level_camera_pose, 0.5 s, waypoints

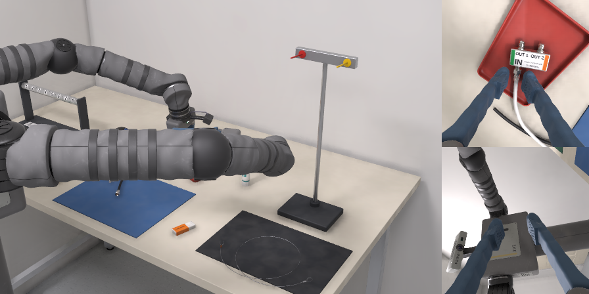R -121 631 1249, -96 -1 28, -3 100 -4, 36. L -115 852 1593, 10 98 18, -49 21 -85, 20. Camera 886, -1 46 89, 100 1 0
R470658562404499528497600496036 L471713648510598518451521415020

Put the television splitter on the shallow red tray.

L467689641510598518451520415057
